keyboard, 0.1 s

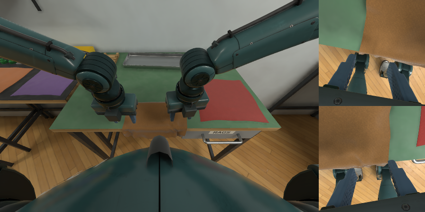R 76 337 234, 0 99 11, 99 -2 13, 53. L -121 338 222, 0 99 13, 100 0 -2, 53. Base. Head 0 50. Camera 1226, 0 77 64, 100 0 0

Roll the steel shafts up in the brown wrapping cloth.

R> r1 w3 k1 q3 L> d1 r1 w4 k1 e4
